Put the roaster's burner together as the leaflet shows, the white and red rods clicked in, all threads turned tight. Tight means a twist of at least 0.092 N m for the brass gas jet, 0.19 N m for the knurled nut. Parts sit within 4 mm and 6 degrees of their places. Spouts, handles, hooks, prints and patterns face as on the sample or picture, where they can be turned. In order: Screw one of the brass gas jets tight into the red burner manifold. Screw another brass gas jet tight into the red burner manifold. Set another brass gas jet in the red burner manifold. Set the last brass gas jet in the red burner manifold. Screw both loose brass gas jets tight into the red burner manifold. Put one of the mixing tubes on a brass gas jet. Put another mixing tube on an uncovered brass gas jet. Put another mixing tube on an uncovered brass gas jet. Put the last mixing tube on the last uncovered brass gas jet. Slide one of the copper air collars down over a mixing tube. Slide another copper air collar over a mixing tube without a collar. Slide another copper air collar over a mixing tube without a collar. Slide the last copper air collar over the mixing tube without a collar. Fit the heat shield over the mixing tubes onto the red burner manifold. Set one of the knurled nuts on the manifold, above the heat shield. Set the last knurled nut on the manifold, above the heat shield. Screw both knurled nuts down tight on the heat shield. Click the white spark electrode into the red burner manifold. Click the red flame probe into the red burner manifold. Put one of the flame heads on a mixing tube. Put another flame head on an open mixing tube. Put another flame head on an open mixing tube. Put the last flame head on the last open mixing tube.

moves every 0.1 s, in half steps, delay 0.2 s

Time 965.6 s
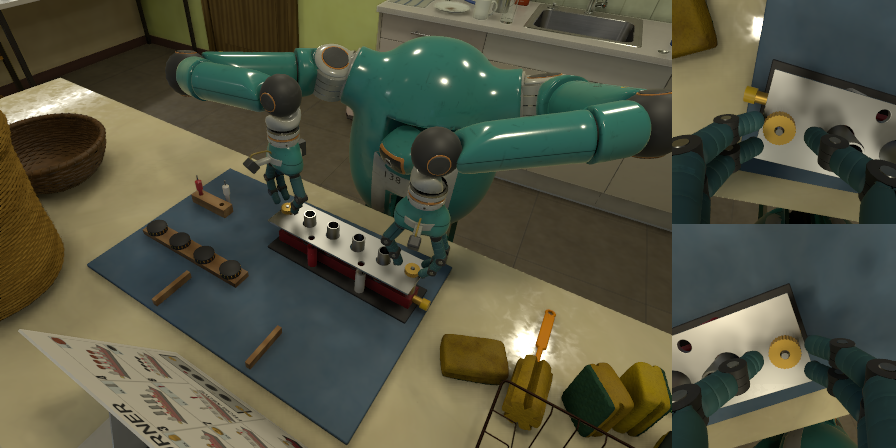C542 R480640427500600499432501573032t500475645i512524647m488524647e426594476 L540640385499600500404499528031t500525646i512476647m488476647e614571388

R501502503500396500500e499504502 L501502498498398499500
R499502502499396502500 L501502498500398500500
R499502502499394502500 L501502498500396500500e493478510
R500504500500396500500 L501502498500398500500
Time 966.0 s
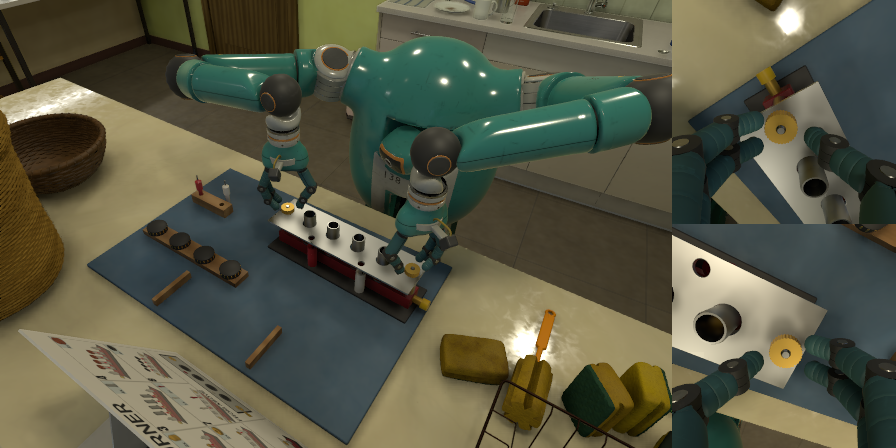C542 R480641427500600499400500504032t500475645i512524647m488524647e425596475 L540641384500600500412500453031t500525646i512476647m488476647e613566390

R499504502500396500500 L503502499500398500500
R499502502500396500500 L502502501500398500500
R499504502502400501500 L502502501500402500500e491476513
R498508499500424500500 L502510501501424498500
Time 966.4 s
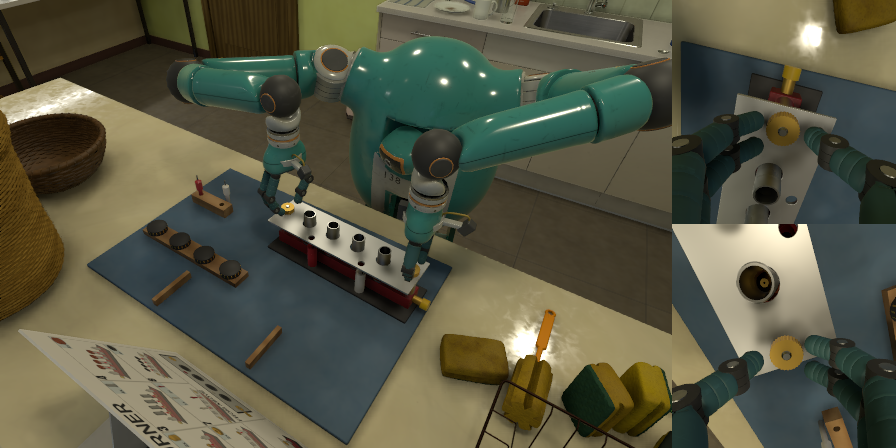C542 R480641427500600499427499431032t500475645i512524647m488524647e425598475 L540641384499600500470500405031t500525646i512476647m488476647e612562391

R498514499500452500500 L500514500500452500500
R500512500500476500500 L500510500500476500500
L501502498
hold
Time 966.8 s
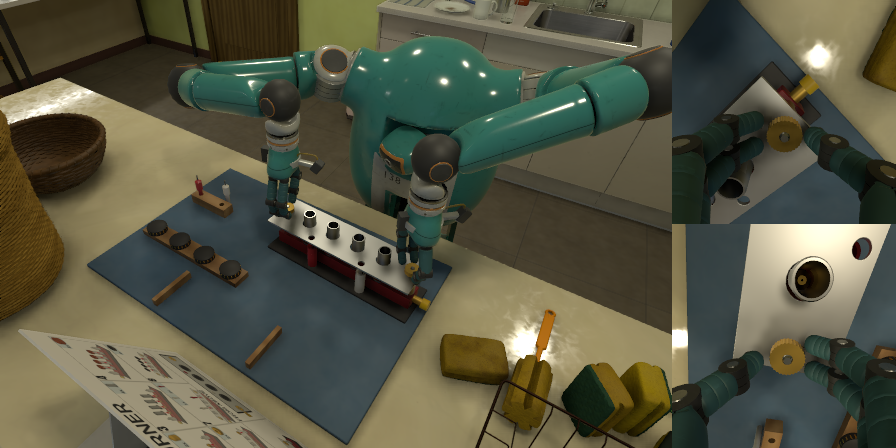C542 R480643428500600499469500405032t500475645i512524647m488524647e425601475 L540643384499600500519500402031t500525646i512476647m488476647e610559393

L500500500
Rt500504500i500494500m500495500 Lt500495500i500505500m500505500
Rt500505500m500494500 L500500500t500494500i500506500m500506500
R500498500t500505500i500494499 L501500498i500506500
Rt500505500i500493499m500494499 Li500506500m500506500
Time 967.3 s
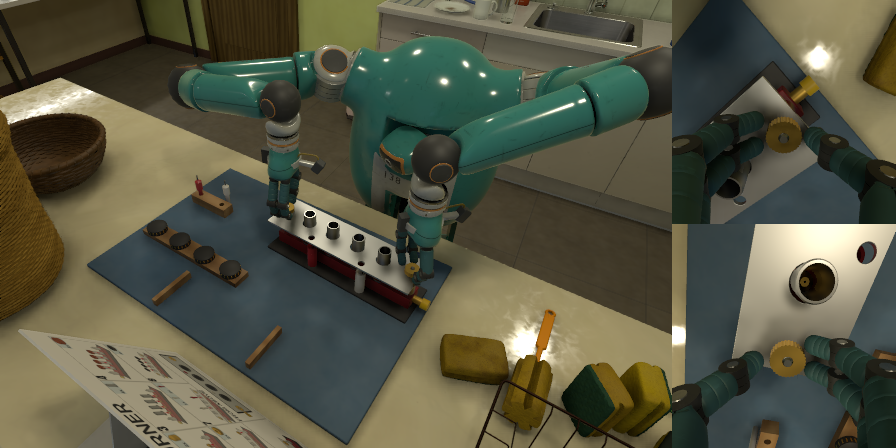C542 R480643427501600499470499405030t500476645i512523647m488523647e425601475 L540643384500600500520500402030t500524646i512477647m488477647e610559393

Rt500505500i500498499m500494499 Lt500500499i500503500m500506500
Rt500501500m500498500 Li500501499m500506499
Rt500512495i500489496m500490496 Lt500492497i500507497m500505498
Rt500524487i500479491m500480491 Lt500479492i500516494m500513494
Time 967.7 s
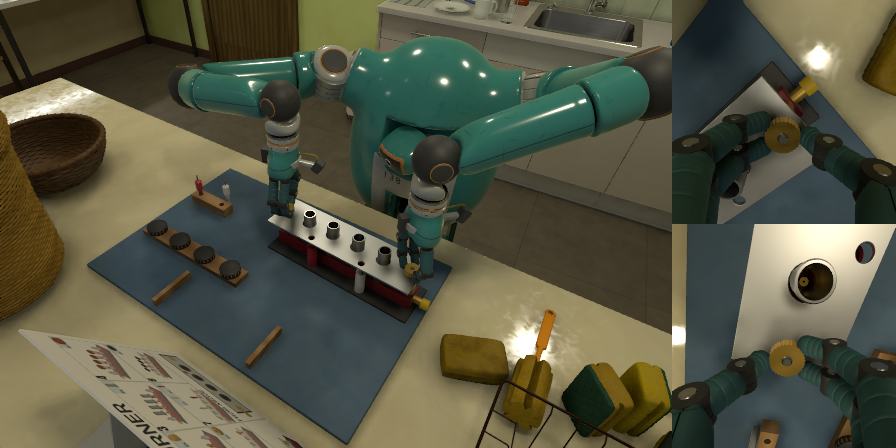C542 R480643427501600499470499405021t500481646i512519647m488518647e425601475 L541643384500600500520500402021t500521645i512482647m488484647e610559393

R501500498500506500500t500532481i500472487m500472487 L501500498500508500500t500474488i500520492m500518492
R501498498500542500500t500531482m500474488e500490500 L500498500500542500500
R503498499500580500500 L500498500500578500500t500477489m500518492
R504498498500598500500 L500500500500594500500
R504498498500602500500 L500498500500598500500t500475488i500520491m500519491
